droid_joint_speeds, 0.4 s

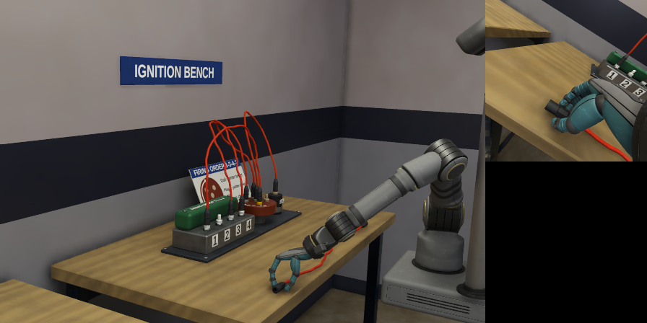R joints -104 41 -52 108 -21 11 96, 375 412 15, 12 30 -94, 99 -2 12, 23, tips 13 20 104, 18 55 105, 3 55 105. Torso joints 526. Base. Camera -188 1631 556, 48 -86 -16, -87 -50 3

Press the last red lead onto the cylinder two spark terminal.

[0.00, 0.00, 0.00, 0.00, 0.00, 0.00, 0.00, 0.99, -0.001, 0.010, 0.000, 0.000, -0.017, 0.000, 0.000, -0.015, 0.000, 0.000, 0.000, 0.000, 0.000]
